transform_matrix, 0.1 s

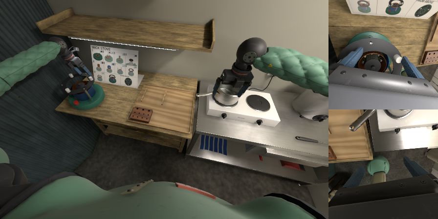R 586 -258 1125, 0 0 -100, 0 -100 0, 110. L 826 649 1004, 6 -23 -97, -34 -92 20, 110. Base. Camera 137 9 1556, 60 5 -80, 9 -100 0
right matrix: 1.000 0.000 -0.002 0.586 0.000 -1.000 -0.001 -0.258 -0.002 0.001 -1.000 1.125; gripper: 0.110
left matrix: 0.937 -0.345 0.061 0.826 -0.322 -0.918 -0.231 0.649 0.136 0.197 -0.971 1.004; gripper: 0.110
base: 0.000 0.000 0.000

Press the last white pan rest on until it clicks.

left matrix: 0.937 -0.344 0.059 0.826 -0.323 -0.918 -0.231 0.648 0.133 0.198 -0.971 0.996
